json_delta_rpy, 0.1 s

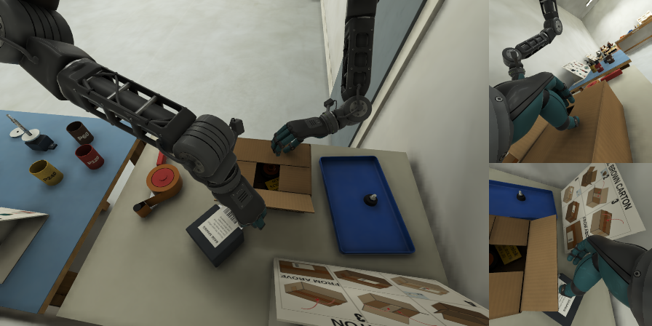R 410 -49 999, -28 -17 -94, 70 64 -33, 56, tips 15 12 125, 24 83 126, 6 83 125, -9 40 66. L 214 94 947, 9 -57 -82, -12 81 -57, 31, tips 15 -24 124, 21 -69 126, 4 -69 125, -12 -70 121. Base. Camera 636 -54 1482, -58 5 -81, 14 99 -4

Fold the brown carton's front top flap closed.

{"right": {"position": {"x": 8.5, "y": -11.2, "z": -15.4}, "rotation": {"roll": 1.6, "pitch": 0.0, "yaw": -4.7}, "grip": 0.60}, "left": {"grip": 0.44}}
